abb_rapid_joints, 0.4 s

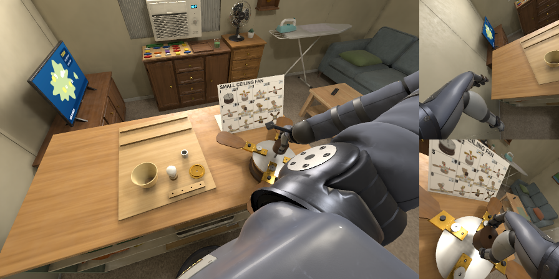R joints 33 115 -89 128 16 -47 128, 239 -563 206, 0 1 -100, 49 -87 0, 48, tips 15 15 124, 24 77 126, 6 78 125, -10 42 56, -22 41 51. L joints 63 94 -33 138 87 -83 46, 379 331 484, 0 0 -100, -100 0 0, 96, tips 15 12 123, 21 -106 124, 4 -106 125, -13 -107 122, -28 -104 102. Torso joints 913. Base. Head -40 50. Camera 109 -49 762, 49 -41 -77, -64 -77 0
T_ROB_R: MoveAbsJ [32.7,114.8,-89.1,128.4,15.8,-46.7,127.6], vmax, fine, tool0;
T_ROB_R: g_MoveTo 48.1;
T_ROB_R: Set_thumb [15.3,14.7,124.2];
T_ROB_R: Set_index [23.8,77.4,125.5];
T_ROB_R: Set_middle [6.1,78.2,125.2];
T_ROB_R: Set_ring [-10.4,42.1,56.2];
T_ROB_R: Set_little [-21.8,41.2,50.8];
T_ROB_L: MoveAbsJ [62.8,93.7,-33.3,137.9,86.7,-82.6,46.3], vmax, fine, tool0;
T_ROB_L: g_MoveTo 96.0;
T_ROB_L: Set_thumb [15.0,12.0,123.1];
T_ROB_L: Set_index [21.1,-105.7,124.2];
T_ROB_L: Set_middle [4.0,-106.2,125.3];
T_ROB_L: Set_ring [-12.5,-106.9,121.5];
T_ROB_L: Set_little [-28.1,-104.4,102.2];
Set_torso [913.3];
Set_base [0.0,0.0,0.0];
Set_head [-39.8,50.4];

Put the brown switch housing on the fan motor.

T_ROB_R: MoveAbsJ [32.9,113.5,-90.1,127.8,14.5,-47.3,128.6], vmax, fine, tool0;
T_ROB_R: g_MoveTo 33.4;
T_ROB_R: Set_thumb [16.3,31.7,121.3];
T_ROB_R: Set_index [22.7,68.2,124.4];
T_ROB_R: Set_middle [6.1,68.9,123.2];
T_ROB_R: Set_ring [-10.6,42.3,56.1];
T_ROB_R: Set_little [-21.1,40.4,51.5];
